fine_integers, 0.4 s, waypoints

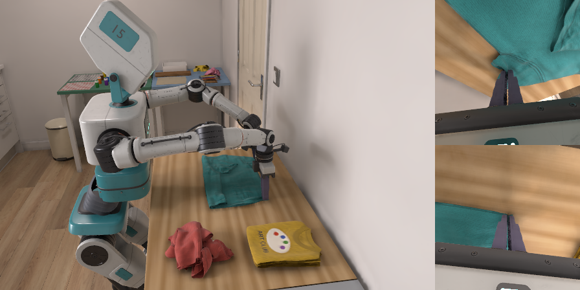R 586 -109 16, 5 -1 -100, -1 -100 0, 4. L 628 163 21, 23 34 -91, -84 54 -2, 4. Base. Camera 253 -1233 795, 12 90 -43, 99 -14 -2
58555,-10863,1573,31351,-216,838,423,62835,16315,2147,-13278,24121,2617,411,0,0,0

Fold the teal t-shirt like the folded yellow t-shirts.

57877,-10913,2698,31226,-148,3367,0,61582,16312,4321,-14399,23869,1930,589,1,-4,-2
